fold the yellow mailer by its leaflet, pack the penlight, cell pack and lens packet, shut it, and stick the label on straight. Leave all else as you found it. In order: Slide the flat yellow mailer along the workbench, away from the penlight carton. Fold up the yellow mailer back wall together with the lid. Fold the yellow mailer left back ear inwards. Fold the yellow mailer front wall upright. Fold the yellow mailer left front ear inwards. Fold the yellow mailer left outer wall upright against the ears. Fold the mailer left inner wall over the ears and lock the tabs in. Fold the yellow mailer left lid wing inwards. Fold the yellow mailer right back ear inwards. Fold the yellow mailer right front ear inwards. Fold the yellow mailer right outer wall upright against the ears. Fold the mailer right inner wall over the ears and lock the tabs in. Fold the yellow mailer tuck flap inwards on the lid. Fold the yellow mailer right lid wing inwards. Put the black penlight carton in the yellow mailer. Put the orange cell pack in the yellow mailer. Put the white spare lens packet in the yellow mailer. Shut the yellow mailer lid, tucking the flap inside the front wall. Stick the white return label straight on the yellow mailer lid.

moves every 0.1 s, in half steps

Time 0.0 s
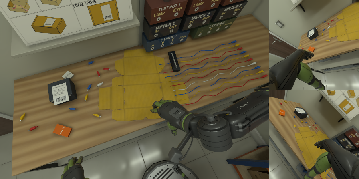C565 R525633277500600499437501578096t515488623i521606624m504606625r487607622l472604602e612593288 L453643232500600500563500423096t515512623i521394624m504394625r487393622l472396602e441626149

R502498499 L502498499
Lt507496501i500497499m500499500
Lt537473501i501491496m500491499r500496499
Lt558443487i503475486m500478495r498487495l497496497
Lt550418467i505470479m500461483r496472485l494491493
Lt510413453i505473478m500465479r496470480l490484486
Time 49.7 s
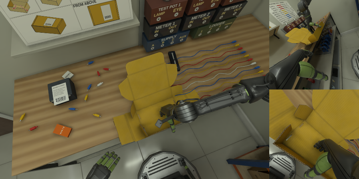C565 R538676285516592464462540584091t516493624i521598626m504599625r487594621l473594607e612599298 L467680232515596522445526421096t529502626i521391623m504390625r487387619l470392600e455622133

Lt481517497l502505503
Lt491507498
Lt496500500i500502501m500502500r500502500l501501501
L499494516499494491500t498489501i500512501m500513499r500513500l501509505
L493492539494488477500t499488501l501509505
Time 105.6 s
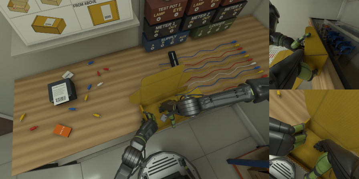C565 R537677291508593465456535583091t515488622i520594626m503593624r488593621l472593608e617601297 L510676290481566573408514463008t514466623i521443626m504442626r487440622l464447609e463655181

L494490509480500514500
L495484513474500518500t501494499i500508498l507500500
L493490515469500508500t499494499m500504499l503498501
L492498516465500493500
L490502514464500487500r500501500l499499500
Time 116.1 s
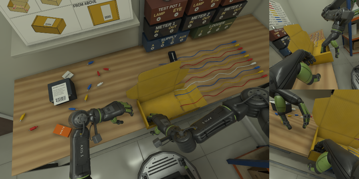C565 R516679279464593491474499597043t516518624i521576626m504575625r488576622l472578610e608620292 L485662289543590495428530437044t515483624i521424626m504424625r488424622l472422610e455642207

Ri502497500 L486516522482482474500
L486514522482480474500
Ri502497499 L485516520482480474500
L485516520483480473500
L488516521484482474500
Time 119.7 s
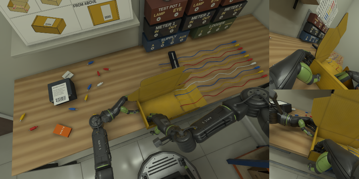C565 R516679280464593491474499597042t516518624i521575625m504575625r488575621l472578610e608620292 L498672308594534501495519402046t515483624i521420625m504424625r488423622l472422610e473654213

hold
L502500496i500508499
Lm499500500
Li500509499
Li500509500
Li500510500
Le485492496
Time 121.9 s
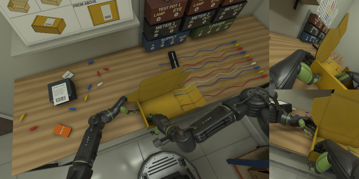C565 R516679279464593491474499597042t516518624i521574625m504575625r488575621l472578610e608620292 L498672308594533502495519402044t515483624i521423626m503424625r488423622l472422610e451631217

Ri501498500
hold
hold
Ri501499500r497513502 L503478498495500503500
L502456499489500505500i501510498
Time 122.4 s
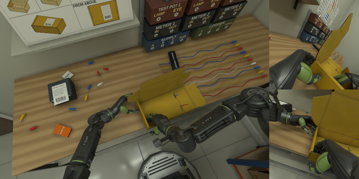C565 R515679279464593491474499597041t516518624i521573625m504575625r488575621l472578610e608620292 L498670308594534501495517402043t515483624i521426625m503424625r488423622l472422610e450629217

L503448498486500505500
Ri501500500 L506456498485500506500
L519472499491500504500i500503499
L527490500i500501500
Ri501501501 L523504498i500500501
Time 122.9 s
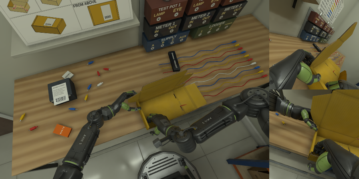C565 R516679279464593491474499597041t516518624i521574625m504575625r488576621l472578610e608620292 L501661308593537499496507400042t516483624i521428625m503424625r488423622l472422610e445620216

L518512497500502500500i500500501
Rr496512503 L512518496i500501500
L511520495
Ri501501500 L511518495t497501500
L508522494t495501500
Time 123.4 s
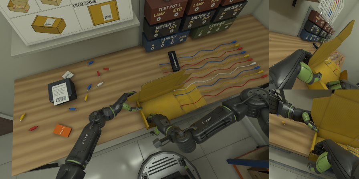C565 R516679279464593491474499597042t516518624i521575626m504575625r487576622l472578610e608620292 L502664309593537499496508400043t520482624i522423625m503424625r488423622l472422610e446622217

L508524494t493501500m501500500
Rr497511502 L510524493t490502500
Lt487502500
Ri502500500 Lt485503500
Lt484503500i499506499
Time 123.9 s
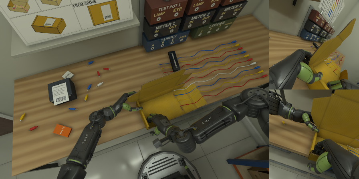C565 R516679279465593491474499596042t516518624i521575626m504575625r487576622l472578610e608620292 L502665309593536499496507400043t523481624i522422625m504424625r488423622l472422610e447623217

Lt482503500
Rr497510502 Lt480503499i499507499
Lt479503499
Lt478504498
Ri502500499 Lt477504498
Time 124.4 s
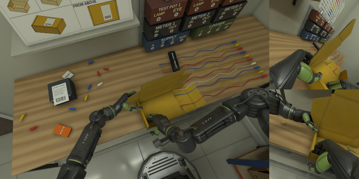C565 R516679279465593491474499596042t516518624i521575626m504575625r488576622l472578610e608620292 L502664309593536499496507400043t521481625i521423625m504424625r488423622l472422610e447623218

Lt476504498
Lt476504497i500507500
Ri501500500 Lt475504497
Rr497509502 Lt474504497
Ri501499501 Lt473504497
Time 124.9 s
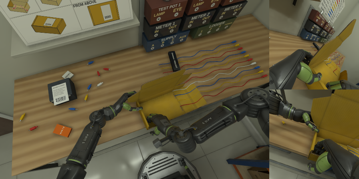C565 R516679279464593491474499596042t516518624i521575625m504575625r488576622l472578610e608620292 L502664309593536499497506400043t520482624i520424625m504424625r488423622l472422610e447623218

R503510500493486500500
R505504504489476498500 Lt473504496
R501498509482482496500 Lt473504496
R494494512478492493500e504466512 L506524491t472503495
R490492514475498493500i501498500 Lt472503496i501505500
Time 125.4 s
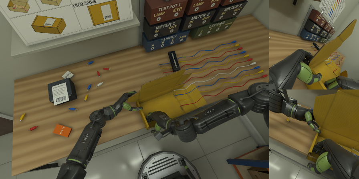C565 R516677280471592476463512592041t516518624i521574626m504575625r486577622l472578610e610615294 L502664309593536499497506400044t519483624i520425625m504424625r488423622l472422610e447622217

R490492514478498493500
R489494513482498496500i501501500r499507501
R490496510489498498500 Li501504499
R490496507t499501500i501504500r500505501
R491496504497500502500i502505500
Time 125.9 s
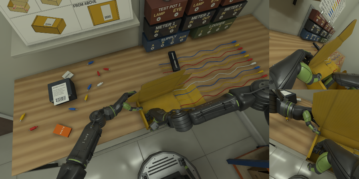C565 R515676282474591466464524590041t515517624i521570625m504575625r486578623l472578610e609611295 L502664309593536499497506400044t518483624i521424625m504424625r488423622l472422610e447622218

Rt500502500i502507501r501504500
R494498502i502507501
Rt500502500i502508501r501502500
Rt500502500i502508501
Ri502508501r501500500 Li500504499
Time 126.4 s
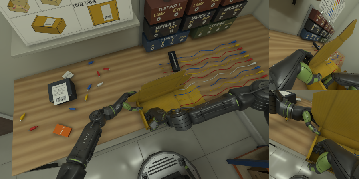C565 R515676282474590465464524590041t515518624i521573625m504575625r487579623l472578610e609611295 L502664309593536498496505400044t518483624i522424625m504424625r488423622l472422610e447622218

Rt500502500i502508501r501499500 Lt473504496
Rr500498499
Rt500503500i502508501r500497499 Li499504500
Rr500497499
hold
L502526486
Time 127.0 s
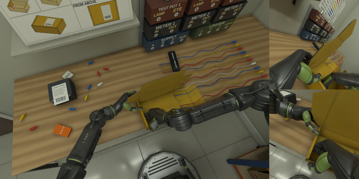C565 R515676282474590465464524590041t515519625i521574625m504575625r488576621l472578610e609611295 L502664309593536498496506400044t517483624i520424625m504424625r488423622l472422610e447622218

L503528483
Ri502507501 L503530483t474505497
L504532485
Rt500502499 L502534486t474507497i501506500
hold
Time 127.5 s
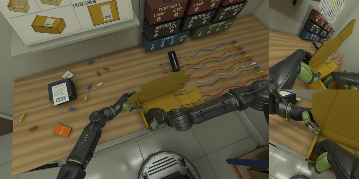C565 R515676282474590465464524590042t515519625i521576626m504575625r488576621l472578610e609611295 L502664309593536499496506400043t518481625i521422626m504423625r488423622l472422610e446623217

Lt474508496m499501500
Rt499501500i502505500 L505532487t474509496
Li499507499
Ri502504500 Lt473510497
Li499507499
Lt473510497i499507499
L504530485
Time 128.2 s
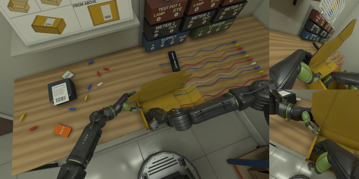C565 R515677282474590465464524590042t515518624i521576625m504575625r488576621l472578610e609611295 L502664309593535499497506400043t519481624i521423626m503424625r488423622l472422610e446623217

Rt500502500i502503501 L505522487t473511496
L504514488i499508498
L502504489i500508499
L502496489502502503500t475510496
R502496499500500500500t499503500i502502500 L503494490
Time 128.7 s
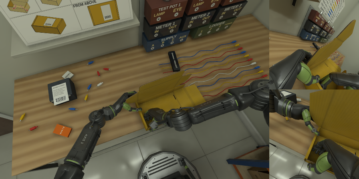C565 R514677282474590465464524590044t515517625i522578626m504575625r488576621l472578610e609611295 L502662308593536499496506400046t509486624i520425625m503424625r488423622l472422610e445621216

R508496501500502500500t499504500 L501494492t482507497i500505499
R513498505i499498500 L500498493t497502500i500503500r500504500l500504500
R515498504i498497500 Lt508492500m501502500r500506500l500506500
Rt499505499i498497499 Lt510484498i501506499m501503499
Lt508481497i500509498m500504499
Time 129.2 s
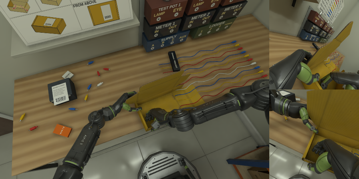C565 R516677282473590465465524590042t515518625i521575625m504575625r488576621l472578610e611611295 L502662308593537499496507400036t514477623i521425625m504426625r488429622l472427610e444620216

Lt502492499i500507499m500502500
Lt499501501i500507499m500503500r500503500l500503500
Lt498507502i500505500m500501501
R507496507500500497500t499494500i500510500m500510500r500510500l500510500 Lt499506501i500504500
R516494513501498492500t499479500i500522500m500520500r500520500l500520496 L504498495t500505501m500499500
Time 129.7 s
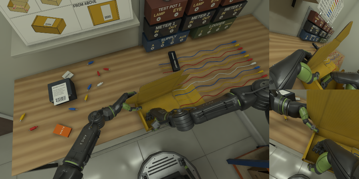C565 R517676283475590465465525590051t514514624i521580625m504580626r488581622l472584610e611611295 L502662308593537499496507400035t513477624i521425626m504427625r488432621l472430610e445620216

R523494515501496487500t500474499i500521500m500521500l500520495 L501498494
R528494515500494486500t501475497i500513500m500516499r500514500 L498498494500498500500t501502501i500503500m500500499
R529494514500494486500t501487498i500506500r499508499e503476505 Lt501502500
R526494513500494486500t501499500i500503500m500503500r499508499e501476504 L499496496
R525496512500494486500t500505502r500504500e501478504 L499496496501500502500t501499500i500503500m500502501r500502500l500502500
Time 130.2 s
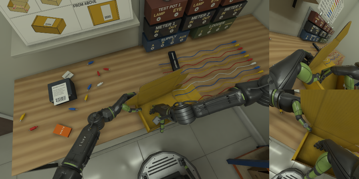C565 R524676287489593465463529588096t515489623i521600625m504600625r487602621l472599605e612605297 L501662306593537500497507400038t514480624i521428626m504427624r488432621l472430610e444620214

R525496512500494486500r500501500 L499496496501498502500
R526494513500494486500t500503501 L499496496
R526494513501494484500t500503501 L499496496
R525496514501496484500t500503500 L499498496500498500500
R524496513501496487500 L498498494t500501500
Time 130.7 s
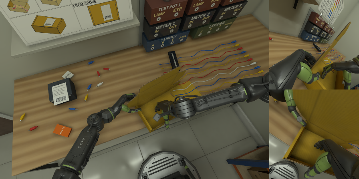C565 R531675291504594465464534587092t515494625i521600625m504600625r487601621l472599605e613601297 L500661306593537501498507400035t515479624i521429626m504429625r488434621l472432610e443620213

R525496512501494487500t500502500
R527496510500494486500 L502502496t500504500i500494500m500494500r500489500l500489499
R524498510501496487500t500499500 L503506498
R513506505 L503508498
R504512499500498497500 L502506499m500499500
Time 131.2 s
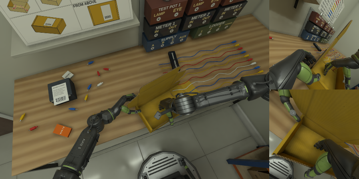C565 R537676293514593466464537585092t515494624i521600625m504600625r487601621l472599605e613599298 L500663305593537501498507400044t515482624i521423626m504423626r488423622l473421609e443621212

R500514497 L502506499
R501514494 L503506498
R503514490497504500500m500502500 L504506495500502500500
R506514484497506500500 L507504495500506500500t497501500
R508514480496506498500i501501500m501502500 L508502494498508501500
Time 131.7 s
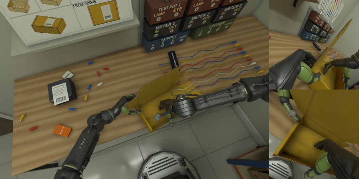C565 R536676293513594468466534587093t515493624i521601625m503601624r487601621l472599605e613600298 L501664305593537499496507400042t518481624i521423626m504424626r488423621l473421609e444622213

R508514477493506497500e494504499 L510502493500506503500t495503501
R509512474493506497500 L509500491501506502500t495504501
R509514474493504497500 L510502490500506500500t494504500i500501499
Rm501497502 L508502494500504500500t494504500
R505512487i500498500m501496502
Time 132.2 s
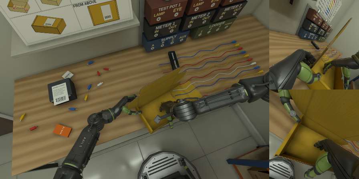C565 R537676290511594468469534589095t515493624i522602625m504604624r487601621l472599605e612599298 L502664303593537495492507401043t517481625i521423625m504424626r488423621l473421609e444621214

Ri499497501m501495503 Lt493505499i500502500
Ri499499500m500494503
R514508488490496497500m500493503 Lt492505499
R534494483487488495500i500501500m501493503 L504504495
R555486481483480493500m500494502 L502506496t492504500
R566486483483474493500 Lt491504500
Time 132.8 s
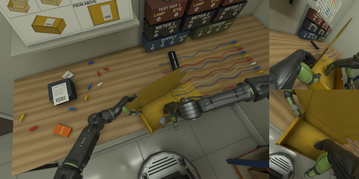C565 R542675288516592465465539585091t515493624i521601625m505598627r487601621l472599605e618598298 L502664304593537495492507401044t517482624i521424625m504424626r488423621l473421609e444621214

R562490481487474495500m499502499
R541496478490486497500m499503498 Lt490504500
R520498476 L504506495501504502500
R503498476499508498500 L504506499501510502500t489504500
R494498475500516500500m500501500e487500502 L506506501501514502500i500501501
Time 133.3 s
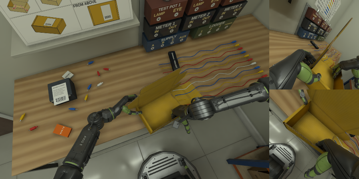C565 R553673282523588459457547577092t515493624i521601626m504600625r487601621l472599605e626597297 L502664304593537492488506401044t517483625i521424625m504424626r488423621l473421609e445621216

R489498471500518500500e481498504 L506506501501518502500
R488498469500518500500 L506506501501520502500t488503499
R488500472500518500500 L506506501501520502500t488502499
R477500489503516500500 L503506500501516502500
R457498533508508504500 L502506499501510502500t488500498i500501499
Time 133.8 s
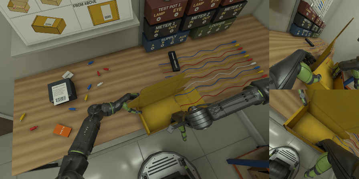C565 R548674276516589457470546583093t515493624i521601626m504601625r487601621l472599605e620598297 L503663304590536477473506404046t516485625i521424626m504424626r488423621l473421609e450621224

R445500561512502506500
R453508558512500504500 Lt487499498i500500499
R469516539511500502500
R487520516 Lt487498499
R498518501
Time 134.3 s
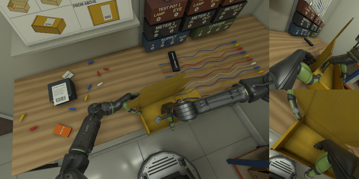C565 R538676288513593465470538588090t515493624i520598626m504599625r487601621l472599605e612600298 L504663304590536475471506404046t516485624i521424625m504424626r488423621l473421609e451621225

Lt487498499
Ri502505498m501503500 Lt487498498
Ri502506498
Ri503508498m501504500 Lt487497498
R503514498490498497500i503509498m501505500 L493502497t486508499i500490501m500490500r500490500l500490500
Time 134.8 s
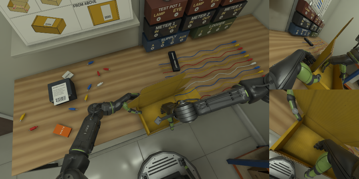C565 R537676288511594467470535589088t515493624i520596626m504598625r487601621l472599605e612600298 L504663304590537475471506404046t516484624i521423625m504424626r488423621l473421609e451621225

R501510502481496494500m501506500e493496500 L484488494503500500500t486513498i500485501m500487500r500487500l500488500
R501508504473496490500i503510497e490498500 L469476488504496499500t486516498i500486500
R499508506472496488500i503511497m500507500 L455476478506488498500t493513498i500495499
R501508504472494488500i504513497 L449476473506482498500t508503501i500501500l500499500
R502506503470494489500i504514497m500509500 L448480471505480497500t512498502i500502500
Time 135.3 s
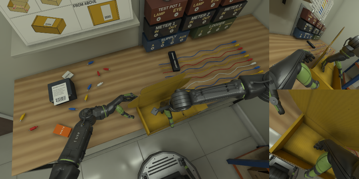C565 R537674290519586452470552580088t516493624i520595626m504597625r487601621l472599605e610599298 L495658300592537484479509403074t505499623i521409625m504411625r488410622l472409609e444618216

R501506502470494489500i504515497m500509500 L449482470507478495500t510496502
R501508504470494489500t499500500i504515496m500509499 L450482471507478495500
R501510502474496491500i505515496 L464484469505482497500
Ri505516495m499509499 L497488465
Ri505517495 L526490460500502497500
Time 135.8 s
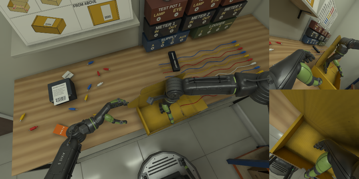C565 R537672292526574438472567568090t515493624i520596627m504599625r487601621l472599605e606601297 L485654292594534501496514401070t514496625i521410626m504411625r488410621l473409609e437616199

R504514492i506518494m499509499 L530494456499506498500
R504514492493498497500 L529498458
Ri506518493 L538498463i500502500
R504516495494498499500i506518493 L545498473
Ri506519492 L552498483500498500500i501506501
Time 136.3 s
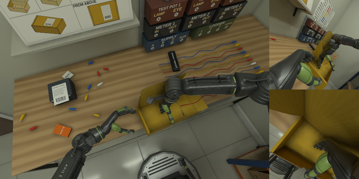C565 R537672292526573437472568568091t515493624i520597627m504601625r487601621l472599605e606601297 L494654282594534499494514401072t514496625i520407625m504411625r488410621l473409609e435615192

Ri506521491 L553498495500494500500i501506501
Ri507521491 L550498504500490500500i501506501
R504516495i507522490 L545500512500488500500i501504500
Ri507521490 L539500517500484500500i501502500
Ri506519491m499507500 L525498512500486500500i501499500
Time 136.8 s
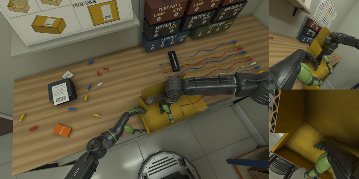C565 R537672292526573437472568568092t515493624i521598627m504601625r487601621l472599605e606601297 L506654284594534509505514401067t514496625i521415626m504411625r488410621l473409609e436618191

Ri506518491 L499498488500492500500i501498500
Ri506516492 L481498467i500497500
Ri505514492m498507499 L483498448i500497499
Rm499507499 L491496450i500496499
Ri502512496 L498496472i499498500
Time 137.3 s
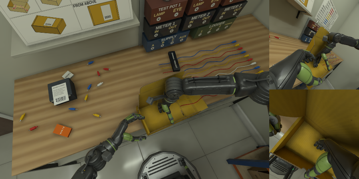C565 R536672292526574437472568568093t515493624i524601622m503599625r487601621l472599605e606601297 L504653276593534513509513401069t515496625i522412625m504411625r488410621l473409609e434616181

Ri502511498m500508500
Ri501510499m500508500 L503500500
Ri500509500
R507506493m501509499 L502496496500496503500
R509482489 L505490489495486511500
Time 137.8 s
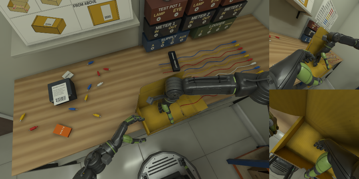C565 R536672292526574437471568568094t515493624i523602624m503602626r487601621l472599605e606601297 L504653273593535514510514401070t515496625i521410626m504411625r488410621l473409609e434615179

R509460489i500508498 L507486483493476517500
R506442491i498498501m501499500e505464504 L511482477492472520500
R510438493500498500500i498492503m500494501e510464503 L512482475492472520500
R517438496502496503500i498492503m500493501e524468503 L510482476492472520500
R530448504506492508500i499494501 L512484482491474519500
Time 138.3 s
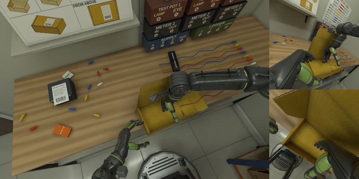C565 R539658290527573438470568567095t515493624i521603625m504603625r487601621l472599605e610593298 L505650269579552533532510406070t515496625i521411626m504411625r488410621l473409609e433609171

R549474514512484514500 L516488491489480520500
R564492521517478517500i500499500m500499500 L522490499487488524500
R571500524518476519500 L529494509482498527500
R569502525518478519500 L530496515481504528500
R568504523518478519500 L530496515480506531500
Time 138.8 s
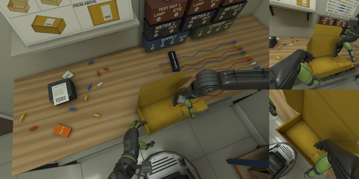C565 R555655297524586455448551569093t515493624i521600625m504601625r487601621l472599605e633591296 L510649269562572530539505408070t515496625i521411626m504411625r488410621l473409609e433610182

R568504520518476519500 L530498515480506531500
R569502522518476519500e593502461 L532498517481506528500
R569502522518478519500 L532498517481504528500
R569502522518478519500 L530498515480504531500e530490608
R569504522518478519500 L530498515480506531500e540482609
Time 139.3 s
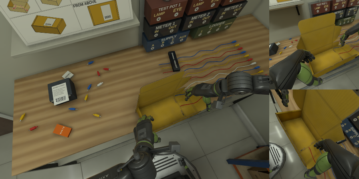C565 R573657304515596476426527561093t515493624i521600626m504601625r487601621l472599605e658593284 L518649273540591512534498406070t515496625i521411626m504411625r488410621l473409609e438611210

R569504522518478519500 L529498516482506530500
R568504523520476518500 L530498515481506528500
R568504523518476519500 L530498515481504528500
R568504523518476519500 L529504521484502529500
R569504522518476519500 L528520536488500528500
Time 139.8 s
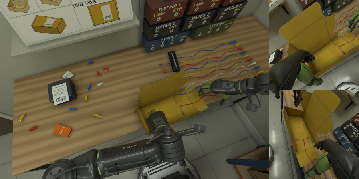C565 R592659312500600496411502546093t515493624i521600626m504601625r487601621l472599605e677594265 L525650278513599493531489406070t515496625i521411626m504411625r488410621l473409609e453606235

R557502518517480517500 L526536550495496523500
R529500509 L520550559504490512500e552516539
L511564554509490506500e537526521
L501578533508494501500e522538504
L498588514e513546494
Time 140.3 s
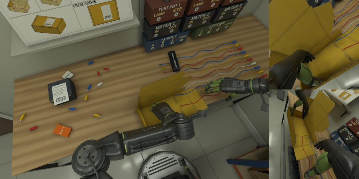C565 R599659315492600503408491538093t515493624i521600626m504601625r487601621l472599605e681594259 L529666292502600494538494408071t514497625i521411626m504411625r488410621l473409609e466611244

L497594502e509548489
L497578500
L499540498
hold
R498500501
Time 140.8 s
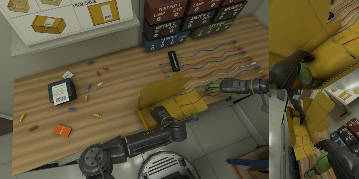C565 R599659314492600503408491538093t515493624i521600626m504601625r487601621l472599605e681594259 L529679293501600497539497408069t514496625i520412625m504412625r488410621l473409609e468619243

Li501499500m500498501
Rt502502501i500502499 Li501498500
Rt525514502i501508497m500506500r500501500
Rt552544492i503527487m500523496r499510498l498505498 Li502497500
Rt556571473i505535479m500534491r497528489l495509494 Lm500497501
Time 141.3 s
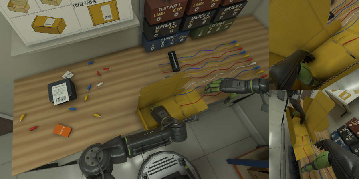C565 R599659315492600503408492538088t542508626i522611621m504609625r487604621l472600605e681594259 L529680293501600498539497408069t514496625i520412625m504412625r488410621l473409609e468619243

Rt527584456i505532476m500538483r496536482l490519486
Rt490571458i503517484m500529481r496531480l490518484 Li502497500m500496501
Rm500515489r498514489
Rt487515490i500502497m500508492r499506493
Rt491505499l499503496 Li502497500
